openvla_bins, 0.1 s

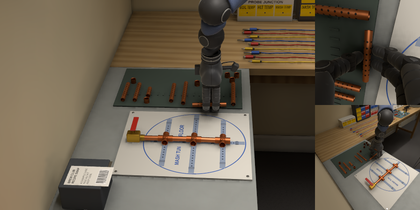R 173 -9 1713, 6 74 67, -5 68 -73, 15, tips 0 -20 176, 15 18 177, -15 18 177. Base. Camera 913, -5 -85 -52

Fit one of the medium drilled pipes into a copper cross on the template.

128 128 128 128 128 128 27 128 128 128 128 128 128 128 128 128 128 128 128
